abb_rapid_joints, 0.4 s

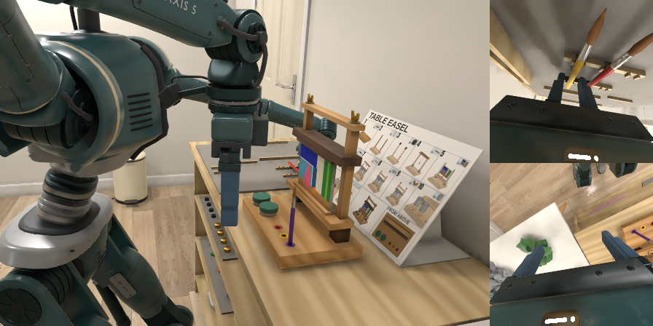R joints -11 125 25 134 122 -74 51, 302 -264 266, 0 0 -100, 0 100 0, 110. L joints 70 37 -83 37 -132 86 -69, 548 547 32, -16 60 -78, -97 -26 0, 26. Torso joints 394. Base. Camera 313 -747 483, 1 94 -33, 100 0 4
T_ROB_R: MoveAbsJ [-11.3,124.8,24.9,133.9,122.3,-74.2,50.5], vmax, fine, tool0;
T_ROB_R: g_MoveTo 110.0;
T_ROB_L: MoveAbsJ [69.8,36.9,-83.5,36.6,-132.3,85.9,-68.8], vmax, fine, tool0;
T_ROB_L: g_MoveTo 26.2;
Set_torso [393.9];
Set_base [0.0,0.0,0.0];

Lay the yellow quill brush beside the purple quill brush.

T_ROB_L: MoveAbsJ [69.4,36.9,-83.4,36.4,-132.2,85.2,-68.6], vmax, fine, tool0;
Set_base [0.0,0.1,0.0];
